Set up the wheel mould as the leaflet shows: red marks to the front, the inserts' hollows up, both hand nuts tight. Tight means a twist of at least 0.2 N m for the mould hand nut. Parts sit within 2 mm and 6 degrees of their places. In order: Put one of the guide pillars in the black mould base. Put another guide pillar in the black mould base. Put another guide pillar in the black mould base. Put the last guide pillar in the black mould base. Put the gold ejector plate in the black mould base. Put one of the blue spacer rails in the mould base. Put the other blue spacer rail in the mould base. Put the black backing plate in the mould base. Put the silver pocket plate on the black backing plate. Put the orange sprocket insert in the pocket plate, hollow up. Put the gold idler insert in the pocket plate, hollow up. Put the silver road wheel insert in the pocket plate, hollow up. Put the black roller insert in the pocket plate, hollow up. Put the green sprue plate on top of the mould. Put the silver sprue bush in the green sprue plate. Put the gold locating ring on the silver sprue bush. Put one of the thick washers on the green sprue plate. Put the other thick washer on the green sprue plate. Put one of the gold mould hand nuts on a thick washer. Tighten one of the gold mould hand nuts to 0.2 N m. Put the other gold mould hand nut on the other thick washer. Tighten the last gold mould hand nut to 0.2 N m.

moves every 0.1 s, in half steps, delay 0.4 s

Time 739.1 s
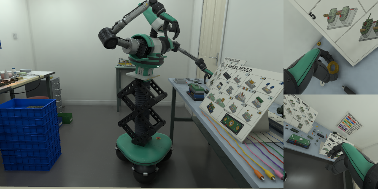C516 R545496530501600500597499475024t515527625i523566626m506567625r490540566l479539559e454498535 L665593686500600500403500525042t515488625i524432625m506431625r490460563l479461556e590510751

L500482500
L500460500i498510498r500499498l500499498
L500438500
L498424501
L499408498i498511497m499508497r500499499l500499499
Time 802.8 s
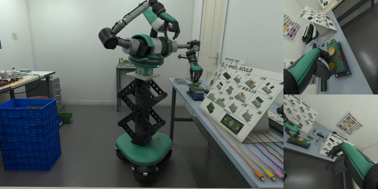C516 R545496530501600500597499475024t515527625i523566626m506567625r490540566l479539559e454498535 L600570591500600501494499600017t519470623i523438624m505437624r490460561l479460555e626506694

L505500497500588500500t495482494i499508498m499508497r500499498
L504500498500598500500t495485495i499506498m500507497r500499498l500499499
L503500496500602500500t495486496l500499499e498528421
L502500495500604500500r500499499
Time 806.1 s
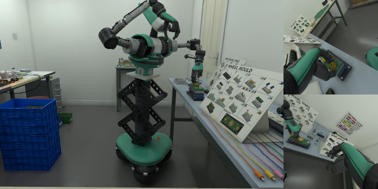C516 R545496530501600500597499475024t515527625i523566626m506567625r490540566l479539559e454498535 L601570591500600500526500597031t516476624i523430625m507430625r490460564l478460557e625501694

L499498498499396498500
L497498499499396498500e500506416
L497500499499408498500
L499498498502424499500e489496422
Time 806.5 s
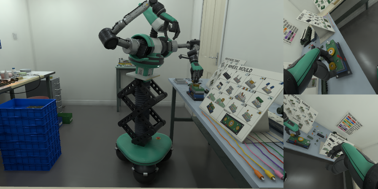C516 R545496530501600500597499475024t515527625i523566626m506567625r490540566l479539559e454498535 L601570591499600500467499594031t516476624i523430625m507430625r490460566l479461559e626507690

L500500500502454499500
hold
hold
hold
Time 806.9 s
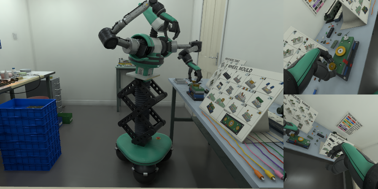C516 R545496530501600500597500475024t515527625i523566626m506567625r490540566l479539559e454498535 L600570591499600498414500551031t516476624i523430625m507430625r490460566l478461559e625509674

Lt499497500m500502500
Lt499495500i500503500m500504500
Lm500504500
L501498502500506500500t500501500i500503501m500504501
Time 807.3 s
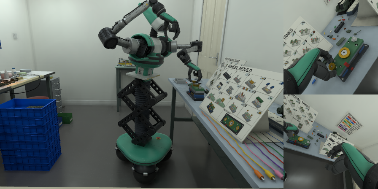C516 R545496530501600500597499475024t515527625i523566626m506567625r490540566l479539559e453498535 L601570591500600499408500539031t516476624i523430625m507430625r490460566l478461559e624508671

L501498502500526500500t500501500i500503501m500504501e504490525
L503500501500550500500i500504500m500503500
L500500500500578500500t501492498i500502499m500503498
L501500502502596499500t502480494i499507497m499508496r500500498l501500498e506492586
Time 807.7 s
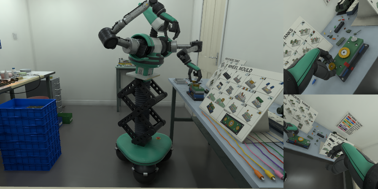C516 R545496530501600500597499475024t515527625i523566626m506567625r490540566l479539559e453498535 L600570591500600499408500539025t515473625i523433625m507434625r490460566l478461559e624508672

L501500502502604499500t503469489i499511496m499513494r500500497
L501498502500604500500t501466486i498514495m499515493l501500497e496480564
L503498501498594501500m499516492r500500497
L504498500498582501500t499469487i498514495m500517492r500500497l500500498
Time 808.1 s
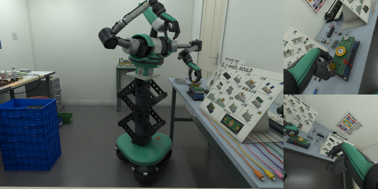C516 R545496530501600500597499475024t515527625i523566626m506567625r490540566l479539559e454498535 L600570591500600500434500575022t516473624i523436625m507436625r490460566l478461559e626506685

L505498497498576501500t498472489i498513496m500515493l500500498
L504498498500576500500t497474490i498511496m500514494r500500497l500500498e502510492
L504498498500578500500t496476491i498509497m500511496l500499498
L504498498501584502500t495480493i499508497m500510496r500499497l500499498
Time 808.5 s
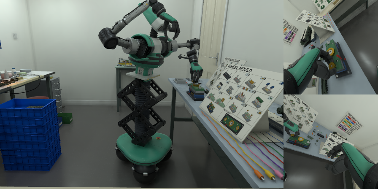C516 R545496530501600500597499475024t515527625i523566626m506567625r490540566l479539559e454498535 L600570591500600501500499600017t519470624i523437624m505437624r490460562l479461556e625504695

L504498498501596502500t494482494i499507498l500499498e503540446
L503498496500604500500t494483495m500510496r500499498l500499498
L501498497500606500500t495484495i499507498r500499498
L501498497501606502500l500499499e487512405
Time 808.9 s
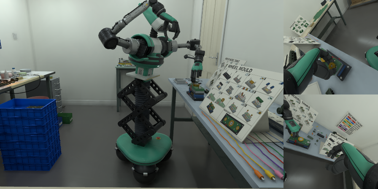C516 R545496530501600500597499475024t515527625i523566626m506567625r490540566l479539559e454498535 L600570592501600500554499584018t518470624i523437624m506437625r490460559l479460554e626509691

L500498496503606501500r500499499
L498498496502600499500
L498498496502586499500e474494423
L496498497502562499500t496483494r499498500
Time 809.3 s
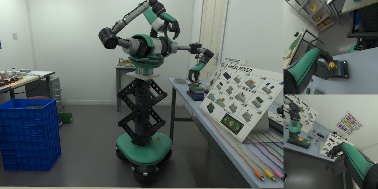C516 R545496530501600500597499475024t515527625i523566626m506567625r490540566l479539559e454498535 L601570592501600499597499524019t516471624i524437624m506436625r490459557l478459551e625514674

L496498497502530499500
hold
hold
Lt497486496i499505499m500508497
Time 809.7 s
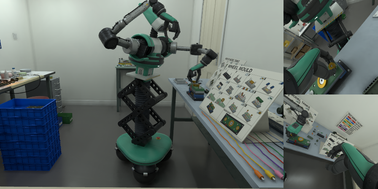C516 R545496530501600500597500475024t515527625i523566626m506567625r490540566l479539559e454498535 L601570592500600499591499458019t516471624i524437624m506436625r490458556l478458551e620514658

Lt499495499i500502500m500503499
L495498496500498500500t500501500i500499500m500499500
L496498497500494500500t500501500i500499500m500499500
L496498497500474500500t499502500i500498500m500498500
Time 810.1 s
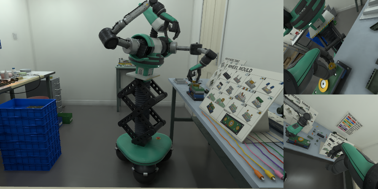C516 R545496530501600500597500475024t515527625i523566626m506567625r490540566l479539559e454498535 L601570592500600499587499451019t515471624i524437624m506436625r490457556l478458551e620514657

L499500498500448500500t499502500i500498500m500498500
L500500500498420501500t499503500i500496500m500496500e523500567
L501498502498402501500
L502498504498394501500m500497500r500501502l500501501e521492598
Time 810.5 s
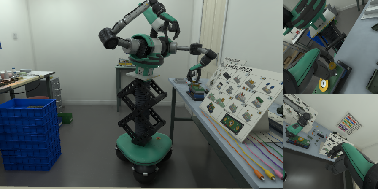C516 R545496530501600500597499475024t515527625i523566626m506567625r490540566l479539559e454498535 L601570591501600500591499459024t516474624i524435625m507434625r490457556l478458551e620514659

L501500502499392503500r500502504l501502503
L501498502498390501500r500502506l501502506e508476594
L500498500496392502500i500499500r500500504l500500504
L500498500496406502500r500499503l500500502e497446557
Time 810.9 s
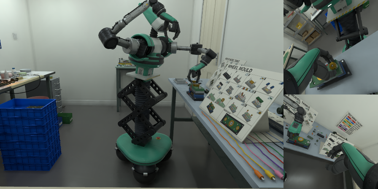C516 R545496530501600500597499475024t515527625i523566626m506567625r490540566l479539559e454498535 L601570591501600500597499525030t515476624i524431625m507430625r490457557l478458551e625514676

L500498500498420501500r500500502l500500502
L500498500497426499500r500500502
L498500501498430501500
L496500502500430500500r500501501l501500501e501504506
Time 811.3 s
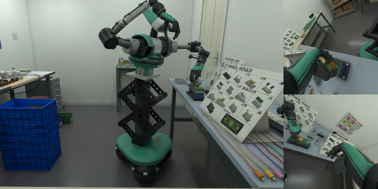C516 R545496530501600500597499475024t515527625i523566626m506567625r490540566l479539559e454498535 L601570591500600500552500585032t515476624i524430625m507429625r490458562l478460556e626506691

L498500501500426500500r500501501e505530497
L502498499498414501500l501500501
L501498497498404501500r500501501
L498500496500398500500l500501501
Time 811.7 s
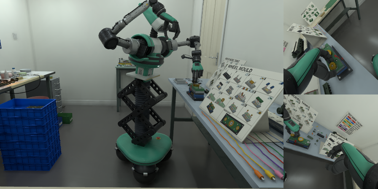C516 R545496530501600500597499475024t515527625i523566626m506567625r490540566l479539559e454498535 L600570591500600501502500600032t515477624i524430625m507429625r490458564l478460558e625500694

L499500498500394500500e497508406
Re499496503 L498498501500402500500
L498498501502416499500
L498498501502448499500
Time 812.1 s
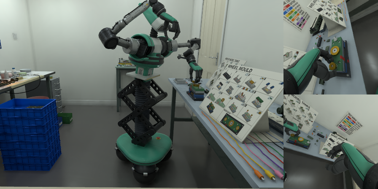C516 R545496530501600500597499475024t515527625i523566626m506567625r490540566l479539559e454498535 L601570591499600499439500579032t515477624i524430625m507429625r490460565l479461559e626504685

L496502502502478499500
hold
hold
hold
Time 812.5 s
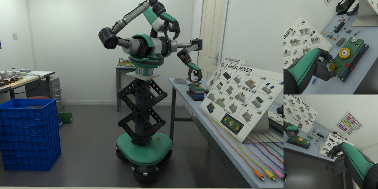C516 R545496530501600500597500475024t515527625i523566626m506567625r490540566l479539559e454498536 L601570591499600498405500532032t515477624i524430625m507429625r490460566l478461560e624505670

hold
Lt500495500i500503501m500505500
L500500500502502499500i500504501
Lt500495500i499505500m500505500
L500498500500506500500t500497499m500502499
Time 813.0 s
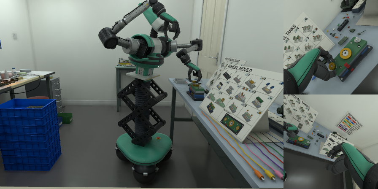C516 R545496530501600500597499475024t515527625i523566626m506567625r490540566l479539559e453498536 L601570591500600499404500529032t515477624i524430625m507429625r490460566l478461560e623506668

L503498501500526500500t501484495i499508497m499508497r500500499l501499498
L503500501500552500500t502476491i499511496m499512495r500500497
L503500501500580500500t502475491l501500497e511490574
L503498501500598500500t501472490i498511497m500512495r500500497l501500497
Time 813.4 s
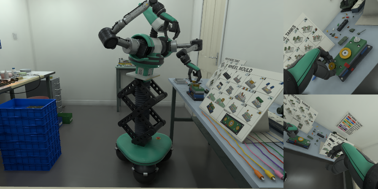C516 R545496530501600500597499475024t515527625i523566626m506567625r490540566l479539559e453498536 L600570591500600500405500531023t515472625i523435625m507434626r490460566l478461560e623505669

L504498500500604500500t501470488i498512496m500513494r500500497e503494589
L504500500500604500500l500500498e498486576
L504500500499594498500t499473489i498511496m500512495r500500497l500500498e495476549
L504498500500582500500t498476491i498509497m500510496l500500498
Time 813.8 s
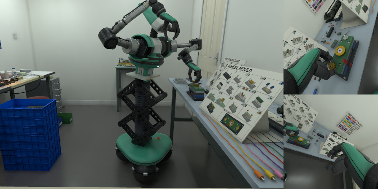C516 R545496530501600500597499475024t515527625i523566626m506567625r490540566l479539559e454498535 L600570591500600500435499576018t518470624i524438624m506436625r490460563l479461557e626504683

L506498499498576501500t497478492i498508497m499509496r500499497l500499498
L506498499498576501500t496480493m499509497l500499498
L505498497498576501500t496481493i499507498m500508497r500499498e504520491
L505500497498578501500t495482494r500499498l500499499
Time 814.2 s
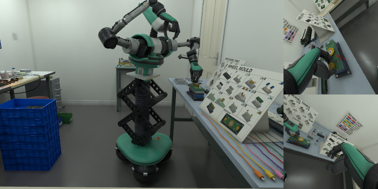C516 R545496530501600500597499475024t515527625i523566626m506567625r490540566l479539559e453498536 L600570591500600501499499600018t518470624i524437624m507436625r490460559l479460554e625500693

L503500496500588500500l500499499
L503498496500598500500r500499499
L503498496500606500500e497532420
L500500496500608500500
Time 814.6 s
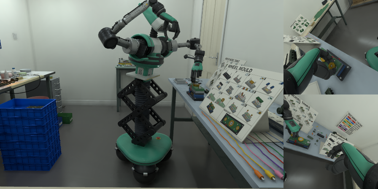C516 R545496530501600500597499475024t515527625i523566626m506567625r490540566l479539559e453498536 L600570592500600500552500585019t518470624i524437625m506436625r490459557l478459552e626505692

L500498496500610500500t496481493r499499499e483510398
L498498496502608499500
L497498495502596499500
L495498496502578499500e475494429
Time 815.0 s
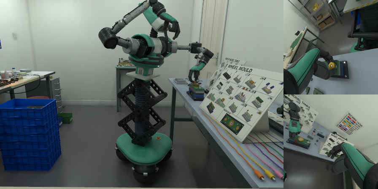C516 R545496530501600500597499475024t515527625i523566626m506567625r490540566l479539559e453498536 L601570592501600499597499526019t517470624i524437625m507435625r490458556l478459551e625513677

L495498496502546499500
L495498496500518500500
hold
hold
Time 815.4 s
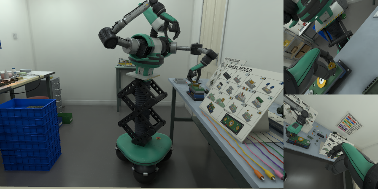C516 R545496530500600500597500475024t515527625i523566626m506567625r490540566l479539559e453498536 L601570592500600499591499458019t516470624i524437625m507435625r489458556l478458551e620513659

Lt497486495i499506498m500507497
Lt499495498i500502499m500502499
L494498497500498500500t500501500i500499500m500499500
L495498496500494500500t500501500i500499500m500499500
L496498497500474500500t499501500i500498500m500498500
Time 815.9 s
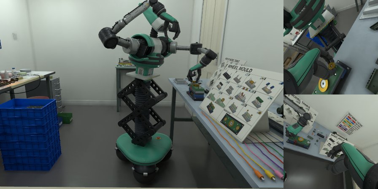C516 R545496530501600500597500475024t515527625i523566626m506567625r490540566l479539559e453498536 L601570592500600499587499451019t516470624i524437625m507435625r489458556l478458551e620513658

L497500499500448500500t499501500i500498500m500497500
L501500502500420500500t499503500i500496500m500497500e524500569
L501500502498402501500i500497500
L501498502498392501500i500499500m500499500e521490598
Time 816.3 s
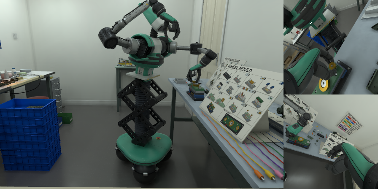C516 R545496530501600500597499475024t515527625i523566626m506567625r490540566l479539559e453498536 L601570591501600499591499459024t517473624i525435625m507434625r489458556l478458551e620513659

L501498502498390501500t500501500i499499500m500499500r500502503l500500502
L501498502496390502500r500502506l500501504e507472592
L500498500496394502500t499501500r500501505l501503504
L500496500496408502500i500499500r500500503l501502505e495442553
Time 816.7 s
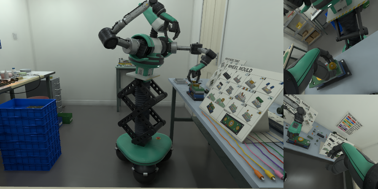C516 R545496530501600500597499475024t515527625i523566626m506567625r490540566l479539559e453498536 L601571591501600500597499525030t516476624i525431625m507431625r489458556l478458551e625513676

L500498500498422501500r500500502l500500503
L500500500497428499500r500500502l500499503
L498500501498430501500r500500502l501500502
L498498501500432500500r500500502l501500501e498492501
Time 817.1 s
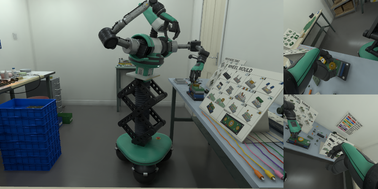C516 R545496530501600500597499475024t515527625i523566626m506567625r490540566l479539559e453498536 L601570591500600500552500585031t515476624i524431625m507430625r490459561l478461556e626504691

L500500500500432500500r500500502l501500501e505526497
L502500499498422501500r500500502l500500501
L502498499498408501500
L499498498500398500500
